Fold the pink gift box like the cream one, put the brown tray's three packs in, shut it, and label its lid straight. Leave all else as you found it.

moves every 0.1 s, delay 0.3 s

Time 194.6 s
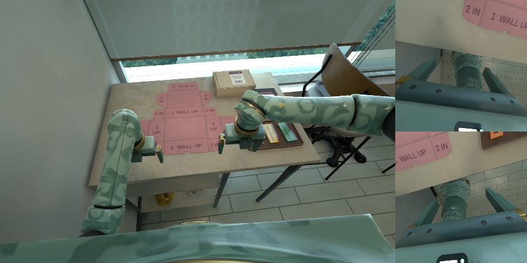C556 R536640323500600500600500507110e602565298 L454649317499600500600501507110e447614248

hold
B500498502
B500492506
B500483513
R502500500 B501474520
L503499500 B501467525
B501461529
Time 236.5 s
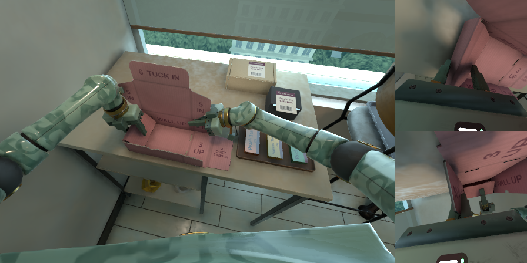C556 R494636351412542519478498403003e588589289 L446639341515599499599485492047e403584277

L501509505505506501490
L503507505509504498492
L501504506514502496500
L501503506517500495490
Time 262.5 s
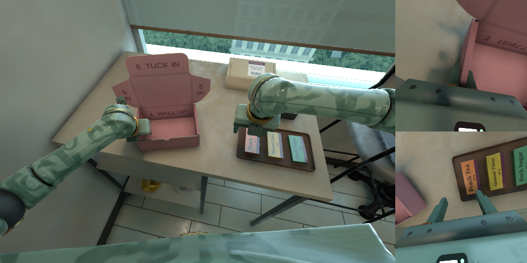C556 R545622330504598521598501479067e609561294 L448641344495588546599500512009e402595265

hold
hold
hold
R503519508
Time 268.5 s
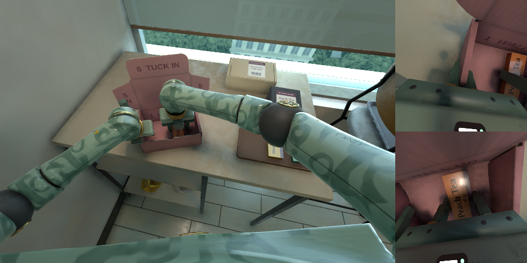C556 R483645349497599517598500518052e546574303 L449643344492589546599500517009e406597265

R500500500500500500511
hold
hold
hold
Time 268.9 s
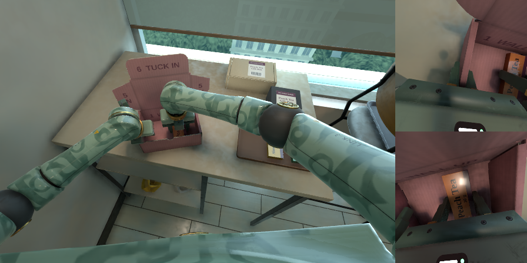C556 R484646349497599517598500518052e546574303 L449643344492589546599500517009e406597265

R500496499
R501478497
R501459495
R503450495
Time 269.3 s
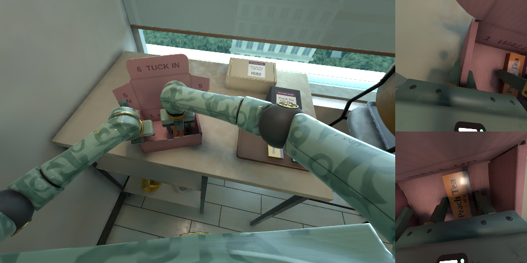C556 R484646349497599517598500518063e545574303 L449643344492589546599500517009e406597265

R506451494
R516461491500502499500e524480511
R530473489500504499500
R547487486499506500500
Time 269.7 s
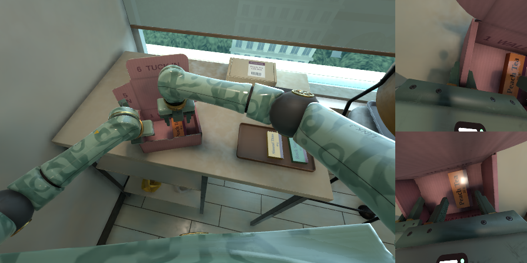C556 R484629348496598517598501518063e551569306 L449643344492589546599500517009e406597265

R558497484499507500503
R563502483499507500500
R564503483499507499500
R565503482499508499500
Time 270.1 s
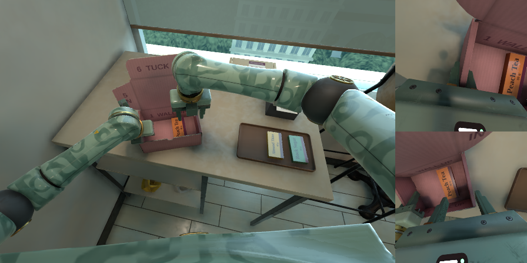C556 R499619343497598518599501512063e566563309 L449643343492589546599500517009e406597265

R564502482499508499500
R564502483499508499500
R564503483499508500500
R564503483499508500500
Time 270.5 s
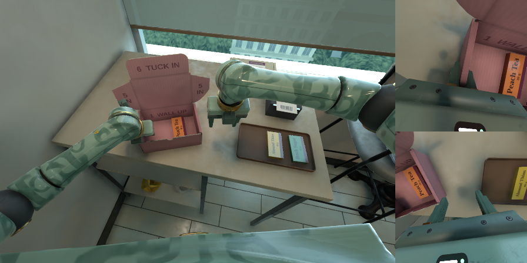C556 R526620336499598518600500501066e592563303 L449643343492589546599500517009e406596265

R563503483499508499500
R560502484500507499500
R553501485500506500500
R535501490500504500500
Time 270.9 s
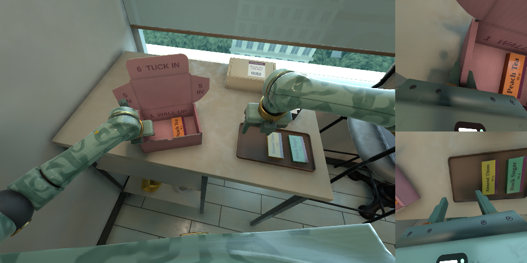C556 R552621330501598517599501490066e614560290 L449643343492589546599500517009e405597265

R518501495499503499500
hold
hold
hold
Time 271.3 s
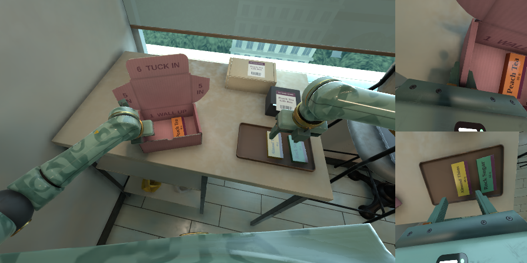C556 R571622325503598518598500482066e628555274 L449643344492589546599500517009e405597265

hold
hold
R502519508
R504538516
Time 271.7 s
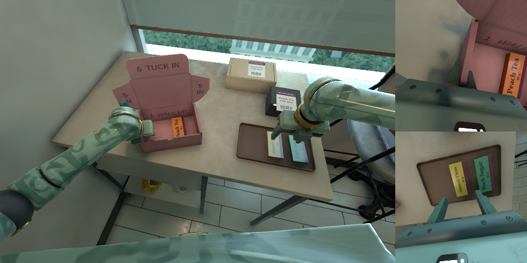C556 R572622325504599517598500481066e629555273 L449643343492589546599500517009e406597265

R505545517
R504541514
R502534509
R501526504
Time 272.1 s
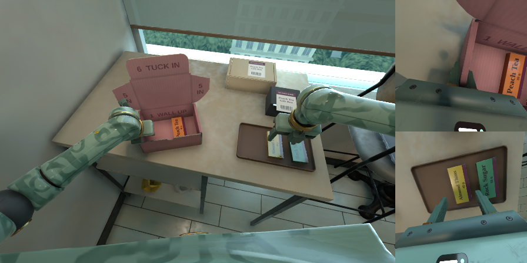C556 R573630328504599516598499481066e627558275 L449643344492589546599500517009e406597265

R501515500
R500505499
hold
R500500500501500501497
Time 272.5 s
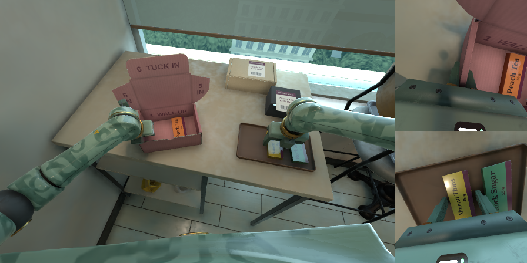C556 R574646332504599516598499481066e623565277 L449643343492589546599500517009e406597265

R500500500501500501496
R500499499500500500500
R500499499500500500497
hold
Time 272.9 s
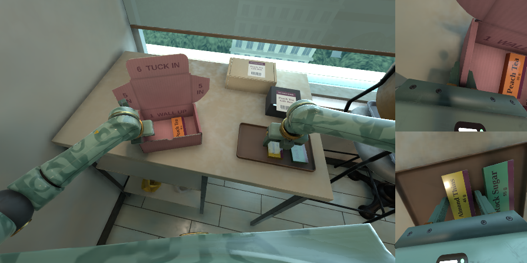C556 R574647332503598517598500481062e623566277 L449643343492589546599500517009e406597265

R500500500500500500497
hold
R500499500500500500497
hold
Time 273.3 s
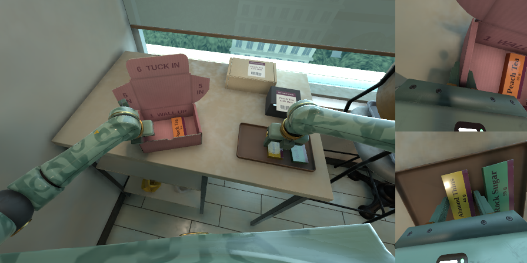C556 R574647332503598517598500481056e623566276 L449643343492589546599500517009e406597265

R500499500500500500497
hold
hold
R500500499
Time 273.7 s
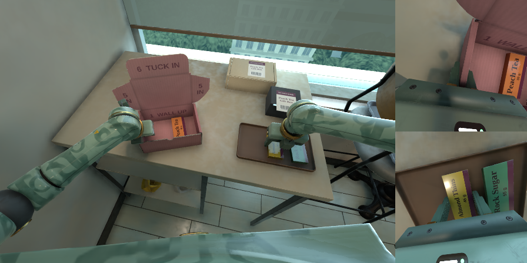C556 R574647332503598517598500482052e623566276 L449643343492589546599500517009e405597265

hold
hold
hold
R500477499
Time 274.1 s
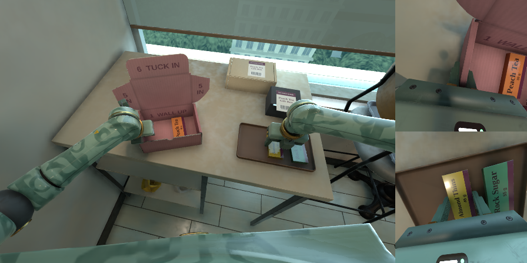C556 R574647332503598517598500482051e623566277 L449643343492589546599500517009e406597265

R499454499
R497445500
R493449501500499500500
R483458503500497499500
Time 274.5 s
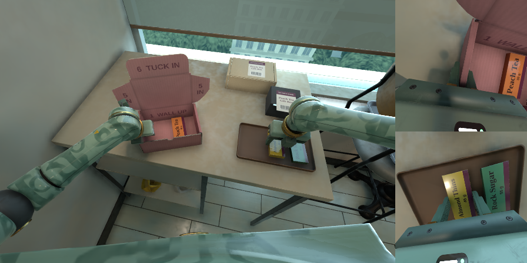C556 R574640332503598517598500481051e624564276 L449643343492589546599500517009e405597264

R472469505500496499500
R458481508499495500500
R447491510499494500500
R441498511500493500500
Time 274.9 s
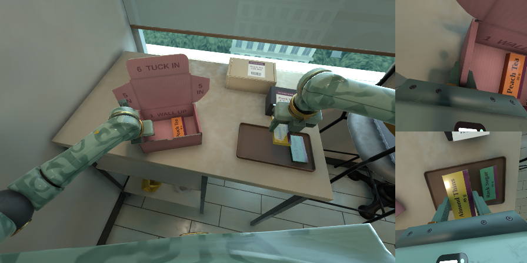C556 R569621333503598518599500484051e625557278 L449643344492589546599500517009e405597265

R439500512501493500500
R437501512501493500500
R436502512500493500500
R436502512500492501500
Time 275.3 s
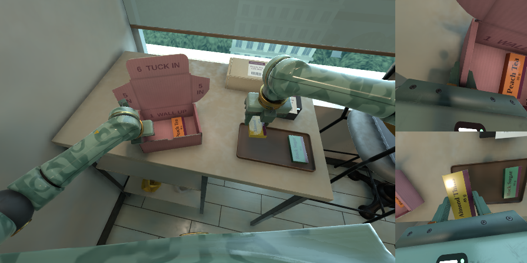C556 R546618337502599517600500493051e612559292 L449643343492589546599500517009e406597265

R436501512501492501500
R436502512501493501500
R437502512501493500500
R441504511501493500500
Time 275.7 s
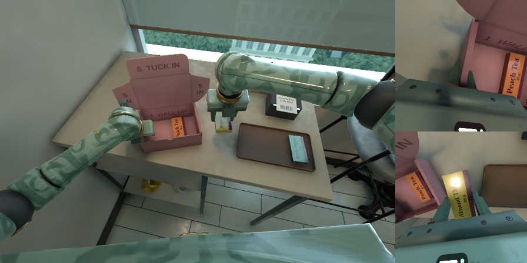C556 R519619343500599517600500504051e590562305 L449643343492589546599500517009e406597265

R446508510501493501500
R460518508500495501500
R476527506500497501500
R490535503
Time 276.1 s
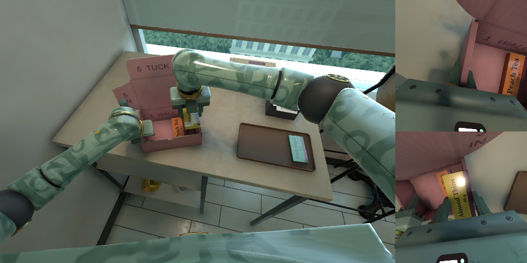C556 R496620347499599517599499513051e564563309 L449643343492589546599500517009e406597265

R498537502
R501534501
R502525501
R502514500
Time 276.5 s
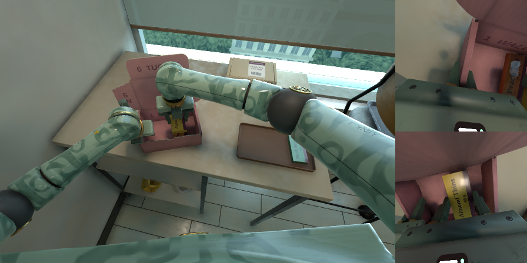C556 R483633349497599516598500518051e549568307 L449643343492589546599500517009e406597265

hold
R501501500501500500500
hold
hold
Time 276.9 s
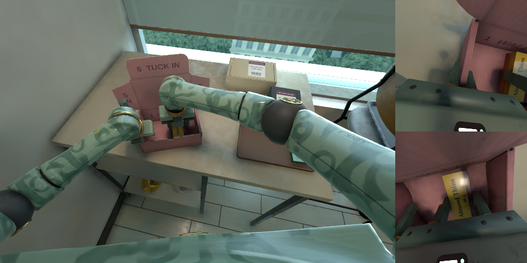C556 R483642349497599516598500518051e547572304 L449643343492589546599500517009e406597265

R500499499500500500512
hold
hold
R501500500
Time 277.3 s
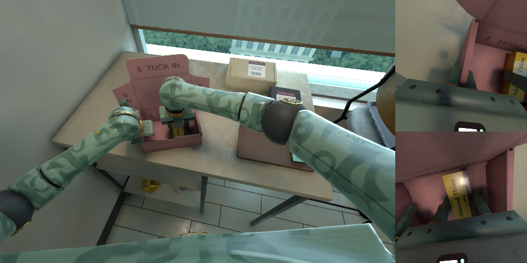C556 R484642349497598517598500518051e547573304 L449643343492589546599500517009e406597265

R501496500
R501478497
R501459494
R505452493
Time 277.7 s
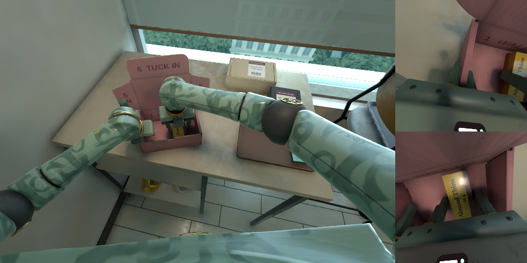C556 R484642349497598517598500518063e547573304 L449643343492589546599500517009e406597265

R512456491500501500500
R528469489499503500500
R544484487499504500500
R557494485499505500500
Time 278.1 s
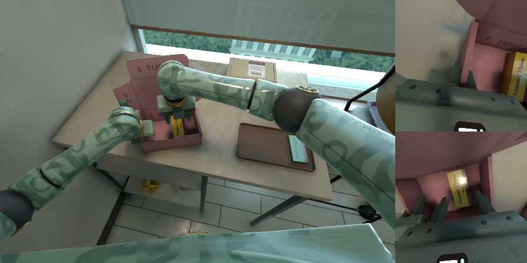C556 R484628348497598517598500518063e552568307 L449643344492589546599500517009e406597265

R563499483499505499500
R565502482499506499500
R564502483500506499503
R565502483499506500500
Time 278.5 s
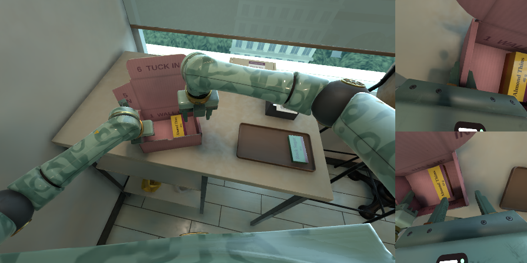C556 R504620342497598518599501512063e571565308 L449643343492589546599500517009e406597265

R565502482499506500500
R565502482499506499500
R564502482499506499500
R564502483500505500500
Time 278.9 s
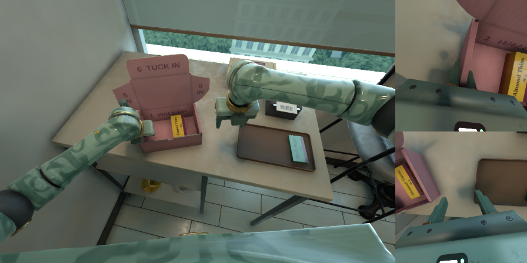C556 R532620335499598518600501503066e597564301 L449643343492589546599500517009e406597265

R565502484500505500500
R565502483499506499500
R562501484499506499500
R560501485500506499500
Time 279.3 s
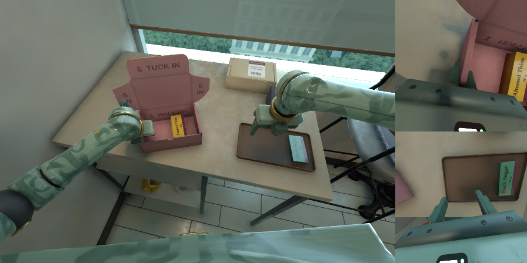C556 R559621328500598518600501495066e619560284 L449643343492589546599500517009e406597265

R553501486500505500500
R536501490500503500500
R518500495
hold
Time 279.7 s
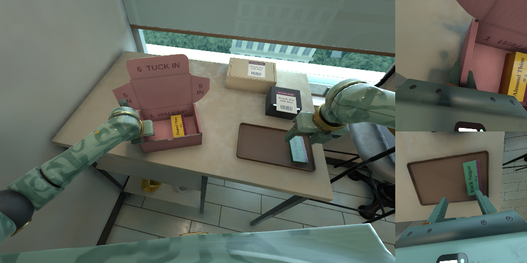C556 R585622322502598517599500487066e634552265 L449643343492589546599500517009e406597265

hold
hold
R500500499
R500503501
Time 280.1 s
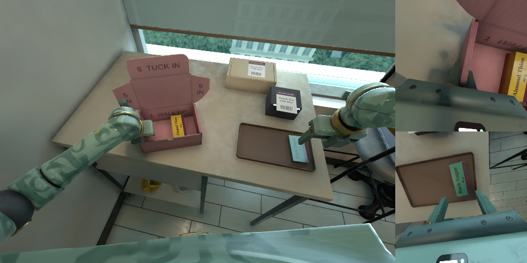C556 R593622320502598517599500485066e637547257 L449643343492589546599500517009e406597265

R502520508
R503537516
R504543518
R503541515
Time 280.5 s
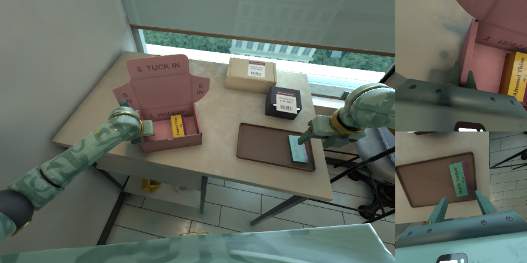C556 R593624321502598517599500485066e637548257 L449643344492589546599500517009e406597265

R502534508
R501526503
R500514501
hold
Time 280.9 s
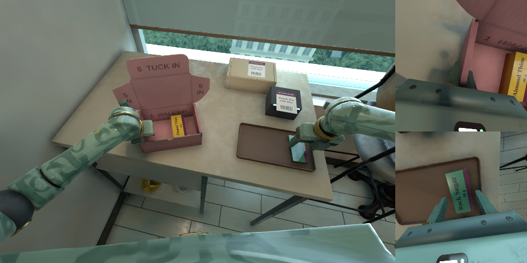C556 R594641327502599517599500485066e633556264 L449643343492589546599500517009e406597265

hold
R500499500500500500497
R500500500500500500496
hold
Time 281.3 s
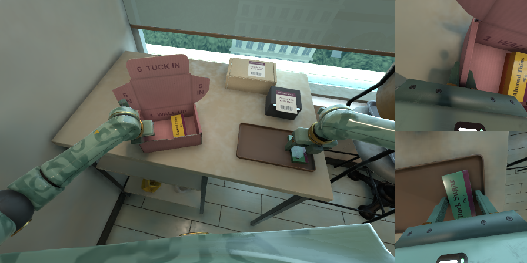C556 R594647328503599517599500485066e631560265 L449643343492589546599500517009e405597265

R500499499500500500497
R500499499
R500499500500500500497
hold
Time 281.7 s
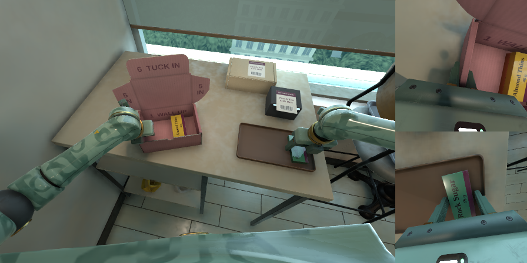C556 R594647328503599517599500485059e631560265 L449643343492589546599500517009e406597265

R500500500500500500497
hold
R500500499500500500497
R500499499
